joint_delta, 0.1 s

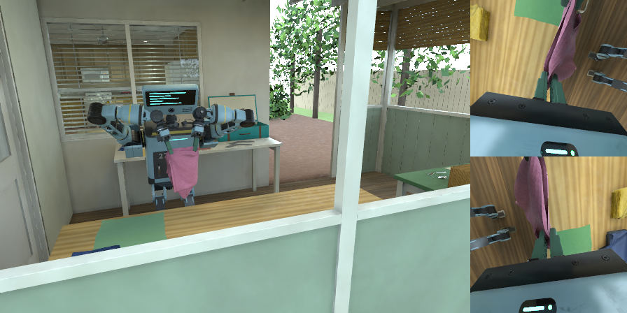R joints 159 33 -104 121 -69 65 173, 410 -54 1127, 29 26 -92, 95 1 30, 8. L joints 141 38 -83 122 102 -82 -3, 413 78 1132, 31 -25 -92, -95 -2 -31, 7. Torso joints 414. Base. Camera 2083 -260 1547, -91 31 -26, 33 94 -2

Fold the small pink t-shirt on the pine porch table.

R496499498494500500495501 L497499498496499501496500 B488501500
